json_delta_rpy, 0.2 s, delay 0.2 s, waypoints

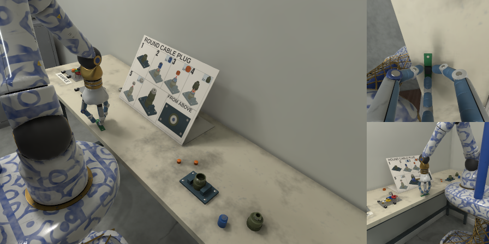R 298 248 26, -1 -1 -100, 76 -65 0, 22, tips 0 -20 147, 17 9 146, -16 9 146. Base. Camera -25 -487 612, 59 54 -60, 72 -69 9

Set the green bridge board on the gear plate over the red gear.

{"arm": {"position": {"x": 0.4, "y": 0.0, "z": -10.1}, "rotation": {"roll": -0.2, "pitch": -0.4, "yaw": 0.6}, "thumb": {"thumb_x": 0.0, "thumb_y": -0.6, "thumb_z": 0.0}, "index": {"index_x": 0.7, "index_y": 0.6, "index_z": 0.0}, "middle": {"middle_x": -0.8, "middle_y": 0.6, "middle_z": 0.0}}, "base": {"forward": 0.0, "left": 0.1, "turn_left": 0.0}}
